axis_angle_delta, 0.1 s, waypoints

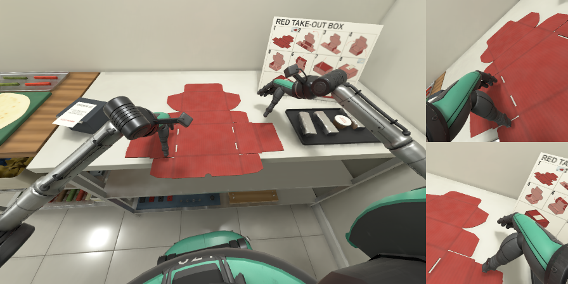R 557 -303 69, 17 40 -90, 98 -17 10, 96, tips 15 -12 123, 21 106 124, 4 106 126, -12 107 122, -28 105 102. L 458 68 40, 0 -1 -100, -99 13 0, 94, tips 15 8 124, 21 -102 125, 4 -101 125, -12 -102 122, -28 -101 104. Base. Head -11 46. Camera 132 -15 428, 59 -13 -80, -18 -98 2

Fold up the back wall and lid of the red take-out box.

right position: 8.5 -0.8 1.0; rotation: 0.85 -0.46 -0.24 24.3; thumb: 0.0 0.0 0.0; index: 0.0 0.0 0.0; middle: 0.0 0.0 0.1; little: 0.0 0.0 0.0
left position: -5.9 -8.0 -0.6; rotation: -0.18 -0.98 -0.06 5.2; gripper: 9.5; thumb: 0.0 -0.1 0.0; index: 0.0 0.1 0.0; middle: 0.0 0.0 0.0; ring: 0.0 -0.1 0.0; little: 0.0 0.0 0.0
base: 0.0 0.0 0.0
head: -0.1 0.0
